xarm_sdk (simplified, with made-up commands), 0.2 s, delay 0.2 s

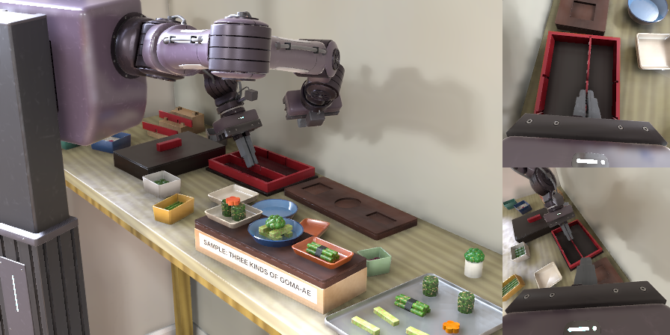R 376 -348 190, 53 55 -64, 72 -70 0, 0. L 460 -153 32, -14 -49 -86, -96 28 -1, 2. Base. Camera -1078 -1190 733, 77 52 -36, 55 -83 -3
right.set_servo_cartesian([375.6, -347.6, 189.6, 179.6, -49.9, 46.3])
right.set_gripper_position(0)
left.set_servo_cartesian([459.7, -152.7, 31.9, -179.6, -31.0, -106.7])
left.set_gripper_position(18)
base.move(0.0, 0.0, 0.0)

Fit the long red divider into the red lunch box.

right.set_servo_cartesian([375.7, -347.6, 189.6, 179.6, -49.9, 46.3])
right.set_gripper_position(2)
left.set_servo_cartesian([461.5, -147.5, 44.4, -179.7, -31.0, -106.6])
left.set_gripper_position(104)
base.move(0.1, -0.1, 0.0)
